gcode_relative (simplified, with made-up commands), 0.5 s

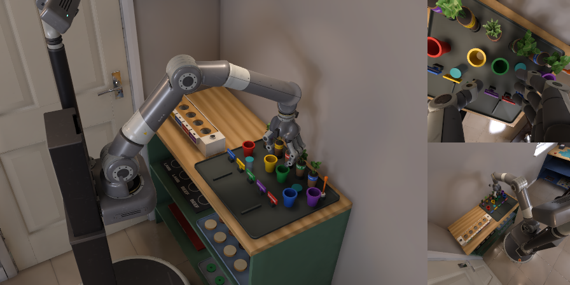R 676 -40 157, 0 -1 -100, 53 -85 1, 65, tips 0 -45 176, 30 43 178, 0 43 178, -30 43 178. Base. Camera -47 -1231 1309, 27 73 -62, 94 -35 0

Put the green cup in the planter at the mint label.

G91 G1 X7.4 Y1.9 Z-7.8 A-0.1 B-0.2 C-20.1 S65.7
